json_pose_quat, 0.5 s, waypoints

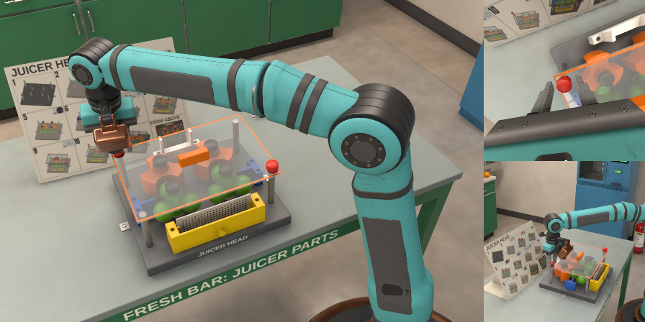R 619 450 158, 0 0 -100, -19 -98 0, 43. Base. Camera -253 559 884, 66 -32 -68, -45 -89 -1
{"arm": {"position": [0.619, 0.450, 0.158], "rotation": [0.002, -0.995, 0.096, 0.000], "gripper": 0.043}, "base": [0.000, 0.000, 0.000]}

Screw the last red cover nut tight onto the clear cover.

{"arm": {"rotation": [0.002, -0.946, 0.325, -0.001], "gripper": 0.019}}
